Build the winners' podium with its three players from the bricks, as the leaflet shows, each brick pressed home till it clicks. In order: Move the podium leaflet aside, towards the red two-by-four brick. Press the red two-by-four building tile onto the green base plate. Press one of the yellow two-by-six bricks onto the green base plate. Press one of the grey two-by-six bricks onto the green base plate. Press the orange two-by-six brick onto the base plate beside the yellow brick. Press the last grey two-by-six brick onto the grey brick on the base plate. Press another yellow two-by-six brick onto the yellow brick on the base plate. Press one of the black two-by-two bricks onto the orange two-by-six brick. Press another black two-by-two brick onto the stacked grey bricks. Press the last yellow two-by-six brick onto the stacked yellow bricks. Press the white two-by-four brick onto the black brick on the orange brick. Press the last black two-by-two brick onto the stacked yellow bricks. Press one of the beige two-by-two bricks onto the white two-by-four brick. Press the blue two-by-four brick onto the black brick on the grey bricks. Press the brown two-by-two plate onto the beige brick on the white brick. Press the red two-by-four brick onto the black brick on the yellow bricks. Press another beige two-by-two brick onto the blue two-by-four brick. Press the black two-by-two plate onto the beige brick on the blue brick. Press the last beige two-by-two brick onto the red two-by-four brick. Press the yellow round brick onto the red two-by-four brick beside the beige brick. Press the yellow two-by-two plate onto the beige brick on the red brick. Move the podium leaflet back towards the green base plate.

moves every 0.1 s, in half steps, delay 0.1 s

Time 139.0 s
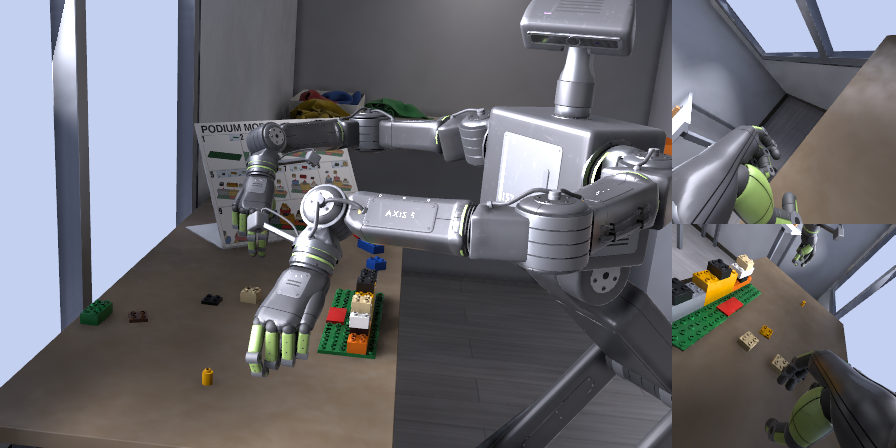C516 R469619628500600500482500402044t515517624i524577625m507577625r490540566l479539560e529571698 L479620488500600500547500588028t516483607i516423607m506456574r490460566l478461560e563566481

B509533415
B509533415
B508533416
B508533418
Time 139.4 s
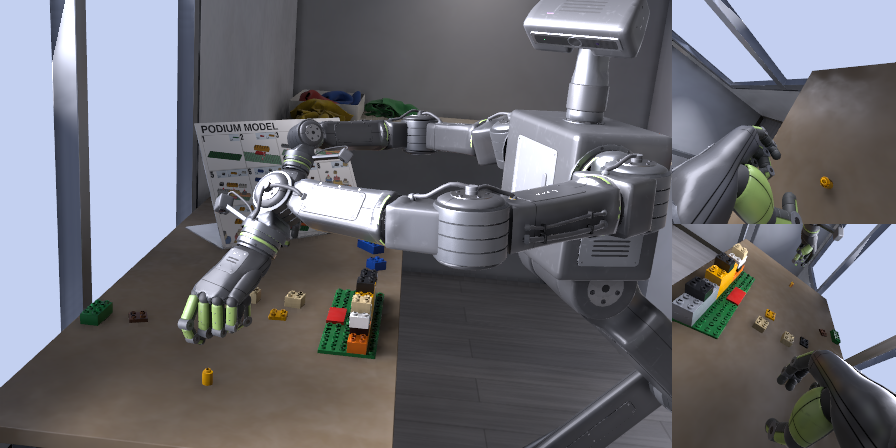C516 R484620648500600500458500409044t515517624i524577625m507577625r490540566l479539560e559571700 L458620509500600500568500573028t516483607i516423607m506456574r490460566l478461560e537566482

B508532421
B508530424
B507528427
B506527431
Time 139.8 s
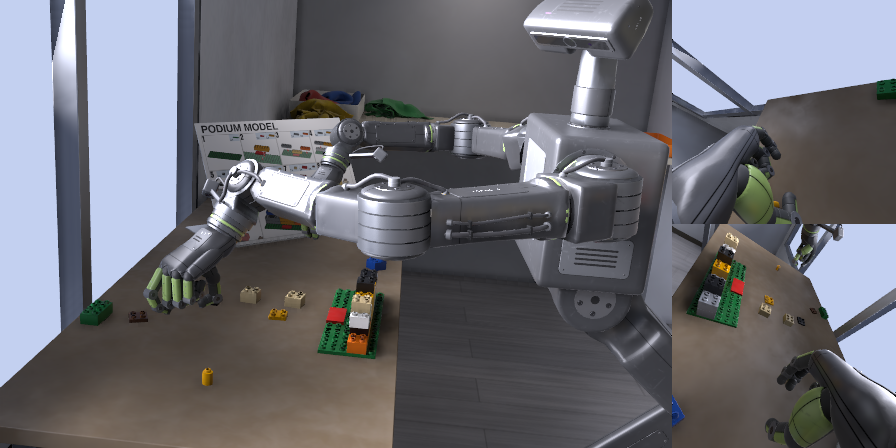C516 R501619661500600500438500421044t515517624i524577625m507577625r490540566l479539560e586571695 L444620533500600500583500556028t516483607i516423607m506456574r490460566l478461560e515566488

B506525436
B506523441
B505521447
B504519454
